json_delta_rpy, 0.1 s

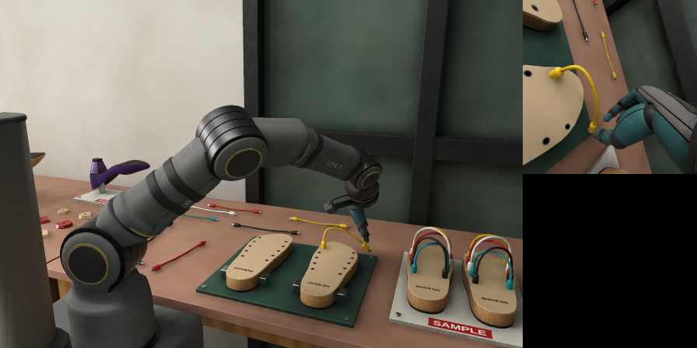R 514 -325 70, 12 -27 -96, 92 40 0, 7, tips 12 25 104, 13 53 105, 5 36 63. Base. Camera -409 -466 454, 89 38 -26, 39 -92 -1

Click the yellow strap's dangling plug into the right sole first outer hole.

{"arm": {"position": {"x": -0.4, "y": 1.5, "z": -3.6}, "grip": 0.05, "thumb": {"thumb_x": 0.0, "thumb_y": 2.1, "thumb_z": 0.0}, "index": {"index_x": 0.1, "index_y": -2.2, "index_z": 0.0}}}
